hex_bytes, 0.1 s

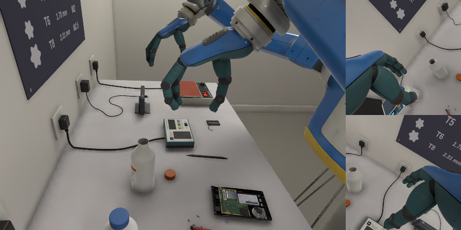R 3 231 690, 6 96 -28, -99 2 -14, 92, tips 15 -7 124, 21 101 125, 4 101 125. L 58 190 355, 1 100 -1, 99 -1 -13, 52, tips 16 -16 124, 21 -80 126, 4 -85 125. Camera 1286, 4 53 85, 100 -8 0

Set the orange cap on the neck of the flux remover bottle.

8138648A18068A67E70978008008008008008008008008008E57B08B080580087D5FC800800800800800800800800800
